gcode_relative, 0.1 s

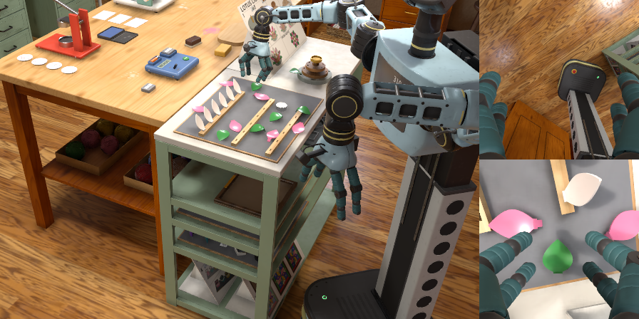R 298 -640 932, 19 14 -97, 61 -79 0, 52, tips 19 -34 131, 19 34 131, -19 34 131, -19 -34 131. L 431 348 1190, 0 0 -100, 24 -97 0, 112, tips 19 66 131, 19 -66 131, -19 -66 131, -19 66 131. Base. Camera 855 1163 1918, -22 -78 -59, -97 25 3

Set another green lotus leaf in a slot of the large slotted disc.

T1 G91 G1 X-0.3 Y0.0 Z-7.5 A0.1 B-0.6 C0.0 S51.9
